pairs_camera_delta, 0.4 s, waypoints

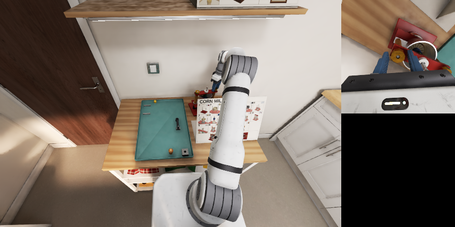R 322 -183 914, 0 65 76, -74 51 -43, 42. Base. Head -2 50. Camera 1638, 0 -65 -76

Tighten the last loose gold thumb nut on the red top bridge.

position x=+0 y=+0 z=+0 rotation rx=-0.1 ry=-33.0 rz=-38.3 | base forward=+0 left=+0 turn_left=+0.0
